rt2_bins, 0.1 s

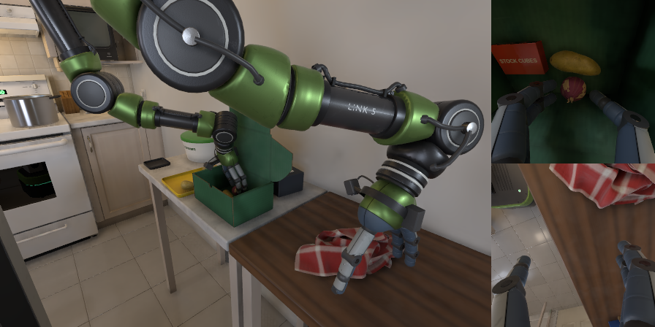R 569 -400 125, 0 0 -100, 100 0 0, 126, tips 0 -75 146, 12 74 147, -12 74 147. L 553 137 42, 25 -8 -97, -7 99 -10, 49, tips 0 34 145, 12 -33 147, -12 -33 147. Base. Camera 250 -603 436, 39 85 -36, 91 -42 -2

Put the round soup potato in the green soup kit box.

0 128 128 128 128 128 128 0 128 128 128 128 128 128 128 128 128 123 128 140 124 126 142 154 128 128 128 128 128 128 128 128 128 128 128 128
